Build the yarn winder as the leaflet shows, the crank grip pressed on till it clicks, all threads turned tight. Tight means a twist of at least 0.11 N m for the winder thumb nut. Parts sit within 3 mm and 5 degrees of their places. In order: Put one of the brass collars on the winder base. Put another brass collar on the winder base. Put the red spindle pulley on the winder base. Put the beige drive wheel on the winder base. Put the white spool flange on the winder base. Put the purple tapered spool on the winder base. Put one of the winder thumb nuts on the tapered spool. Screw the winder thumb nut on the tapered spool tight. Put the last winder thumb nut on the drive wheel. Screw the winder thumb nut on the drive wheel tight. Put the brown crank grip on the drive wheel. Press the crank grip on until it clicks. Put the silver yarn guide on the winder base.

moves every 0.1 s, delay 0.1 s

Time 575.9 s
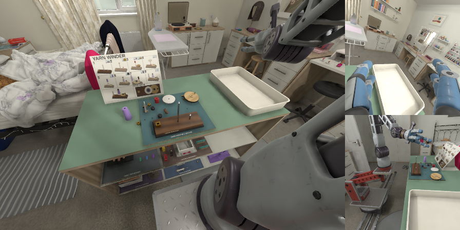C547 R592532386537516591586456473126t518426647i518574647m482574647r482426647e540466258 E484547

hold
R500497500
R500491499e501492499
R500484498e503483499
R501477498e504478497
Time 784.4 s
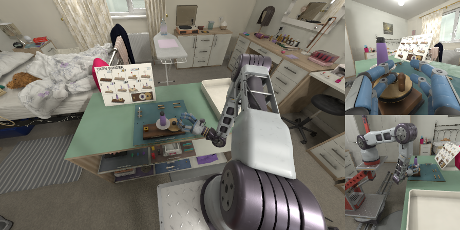C549 R514641365414491550550500587033t518475647i518524647m482525647r482476647e575555358 E490549

R490471505t500494500i500507500m500506500r500493500
R482460509499496501500t500492500i500508500m500508500r500492500
R477457512497491503500
R476457514493484504500
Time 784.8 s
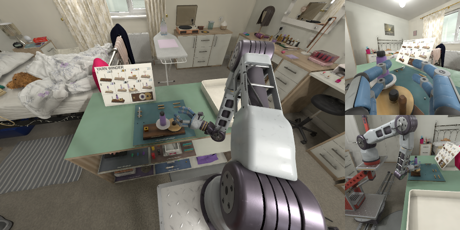C549 R507626368411491544544502590048t518468647i518532647m482532647r482468647e566538356 E490549

R477459515489477503500
R478463515487474500500
R478469514486474496500
R476477515486476491500
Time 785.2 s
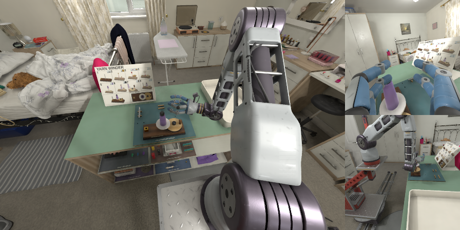C549 R498612373401494516515518597050t518467647i518533647m482533647r482467647e559523351 E490549

R474483516486478487500
R473490516485480483500
R472497515485482481500
R472503515485486478500
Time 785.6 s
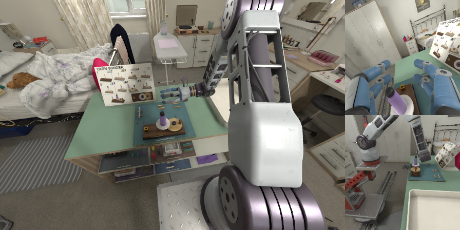C549 R486606379403515482489539592050t518467647i518533647m482533647r482467647e548513346 E490549

R473507515485490475500
R475510514486493473500
R475514513487496472500
R475516513489500470500
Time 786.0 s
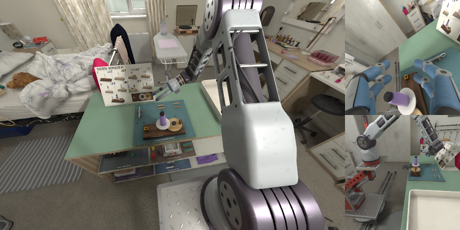C549 R476611384418543462495561579050t518467647i518533647m482533647r482467647e536512345 E490549

R475518515490504469500
R474520516493507469500
R473522517495510469500
R472523518498514469500
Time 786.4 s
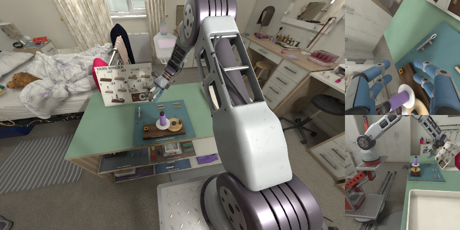C549 R464621392445573459534564569050t518467647i518533647m482533647r482467647e519517345 E490549

R471525519501516470500
R470525517503519472500
R469527515505521474500
R468528511508524476500
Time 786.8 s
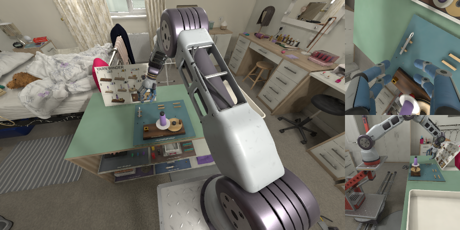C549 R454631399469590471570543557050t518467647i518533647m482533647r482467647e508523344 E490549

R468530506510525477500
R472532501511525480500
R475534497510523484500
R480529496509518490500
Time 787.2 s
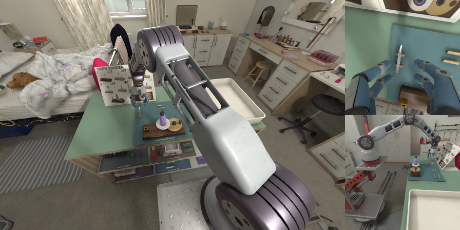C549 R440646402495600493596507528050t518467647i518533647m482533647r482467647e489533340 E490549

R486523497507512494500
R493513498504506497500
hold
hold
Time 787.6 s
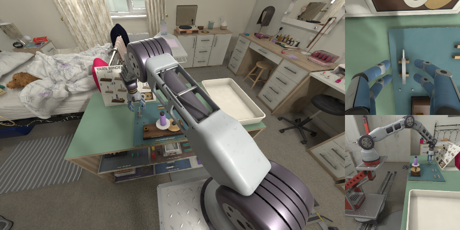C549 R437653401500600500599500517050t518467647i518533647m482533647r482467647e484537338 E490549

hold
R502508500t500504500i500496500m500496500r500504500
R503516500t500505500i500495500m500494500r500505500
R502518500t500506500i500494500r500505500
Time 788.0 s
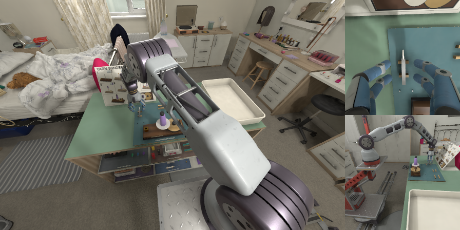C549 R437656401500600500599500517044t518470647i518530647m482530647r482470647e484539339 E490549

R500514500t500506500i500494500m500494500r500505500
R500512500t500506500i500494500m500494500r500505500
R500509500t500506500i500494500m500494500r500505500
Rt500506500i500494500m500494500r500505500
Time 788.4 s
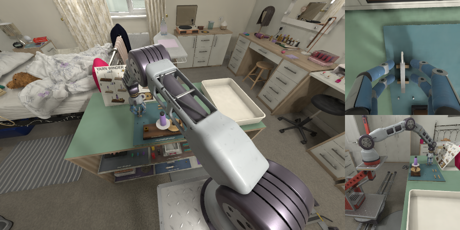C549 R437661401500600500599500517032t518476647i518524647m482524647r482475647e483542339 E490549

R500502500t500506500i500494500m500494500r500505500
Rt500506500i500494500m500494500r500505500
Rt500506500i500494500m500494500r500505500
Rt500506500i500494500m500494500r500505500
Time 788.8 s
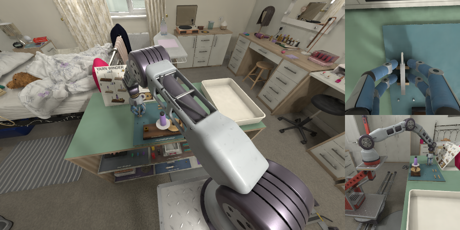C549 R437662401500600500599500517015t518485647i518516647m482517647r482481647e483543340 E490549

Rt500505500i500494500m500494500r500505500
Rm500495500r500505500
Rr500505500
Rt500504499i500494498m500495498r500504499
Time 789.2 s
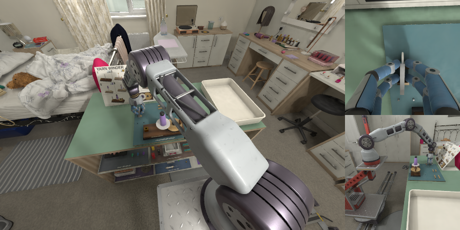C549 R437662401500600500599500517008t518489647i518512647m482511647r482486647e483543340 E490549

Rt500510496i500486494m500487494r500511495
Rt500511495i500485493m500486493r500512494
Rt500508496i500489495m500491496r500508496
Rt500506497i500491496m500493497r500505498
